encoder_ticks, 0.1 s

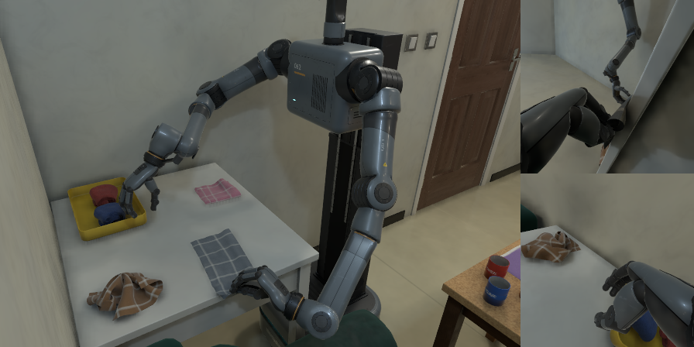R joints 53 36 -66 85 32 -58 67, 677 -51 881, 0 10 -100, 100 5 1, 42, tips 17 18 123, 26 76 125, 6 76 125, -15 76 121. L joints 15 29 -15 32 -30 88 26, 540 287 794, 65 -65 -41, 0 54 -84, 0, tips 16 -41 123, 24 -52 125, 6 -49 126, -13 -48 121. Torso joints 686. Base. Camera 860 925 1477, -46 -76 -46, -86 51 0
2651,2456,1302,3013,2414,1394,2809,42,17,18,123,26,76,125,6,76,125,-15,76,121,2213,2376,1879,2412,1707,3045,2349,0,16,-41,123,24,-52,125,6,-49,126,-13,-48,121,686,0,0,2048

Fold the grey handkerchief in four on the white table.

2651,2456,1302,3015,2414,1393,2809,42,16,17,123,26,76,125,6,75,125,-15,76,121,2198,2382,1886,2447,1704,3031,2362,0,23,-77,103,22,-27,113,6,-36,118,-13,-48,121,686,0,0,2048
